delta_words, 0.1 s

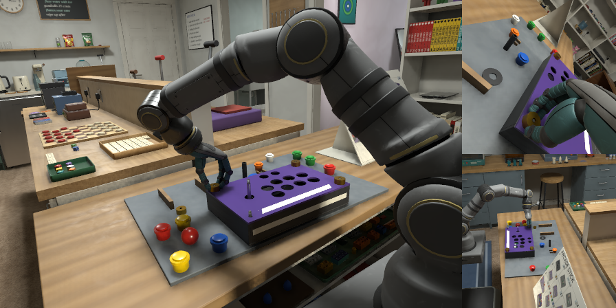R -57 279 627, 1 100 0, 90 0 43, 16, tips 10 24 104, 21 52 105, 5 54 105. Base. Camera 358, -2 31 95, 100 6 0

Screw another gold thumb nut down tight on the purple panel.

R down 1 cw 9 close 15t511528488i498487495m499487494 B500500500
